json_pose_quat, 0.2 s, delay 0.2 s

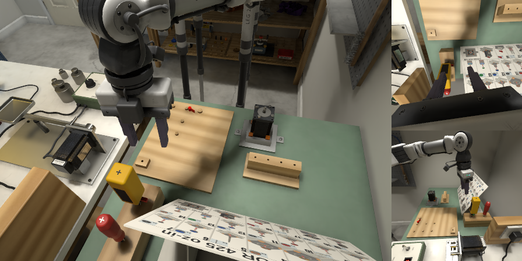R 881 70 261, 14 3 -99, -20 98 1, 50. Base. Camera 1103 255 612, -58 -23 -78, -29 96 -7
{"arm": {"position": [0.881, 0.070, 0.261], "rotation": [0.073, -0.100, 0.992, 0.010], "gripper": 0.050}, "base": [0.000, 0.000, 0.000]}

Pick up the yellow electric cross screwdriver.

{"arm": {"position": [0.942, 0.029, 0.266], "rotation": [0.086, -0.006, 0.996, 0.004]}}
